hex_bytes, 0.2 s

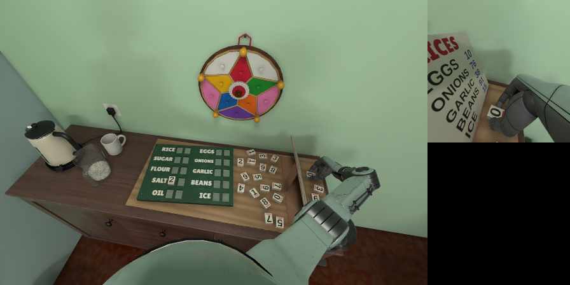R 476 797 499, -35 93 13, 34 0 94, 14, tips 20 32 149, 21 77 150, 8 53 89, -13 49 79. Base. Head -16 49. Camera 832, 0 75 66, 100 0 0

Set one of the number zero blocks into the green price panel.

800800800800800800FFF80B8547E280C7AF7EB8007F37E68008007E6800800800800800
